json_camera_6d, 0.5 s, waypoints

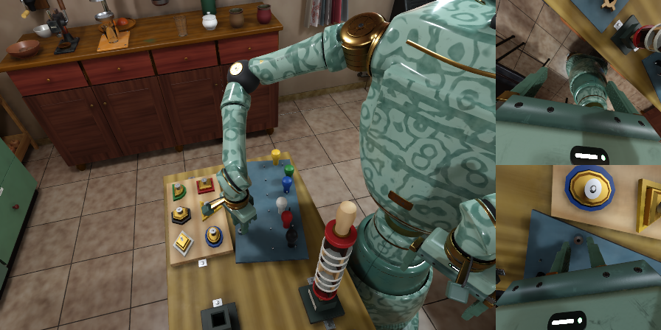R -22 182 903, 6 70 71, -62 -53 58, 31. L 358 234 574, 3 72 69, -63 -52 58, 110. Base. Camera 810, -6 -71 -70
{"right": {"position": [-0.022, 0.182, 0.903], "rotation": [-0.784, 0.472, -0.405, -0.619, -0.531, 0.579], "gripper": 0.031}, "left": {"position": [0.358, 0.234, 0.574], "rotation": [-0.776, 0.451, -0.440, -0.629, -0.522, 0.576], "gripper": 0.110}, "base": [0.000, 0.000, 0.000]}

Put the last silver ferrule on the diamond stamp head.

{"right": {"position": [-0.022, 0.197, 0.919], "rotation": [-0.789, 0.467, -0.399, -0.612, -0.535, 0.583], "gripper": 0.031}, "left": {"position": [0.358, 0.233, 0.574], "rotation": [-0.777, 0.451, -0.440, -0.629, -0.522, 0.576], "gripper": 0.110}, "base": [0.000, 0.000, 0.000]}
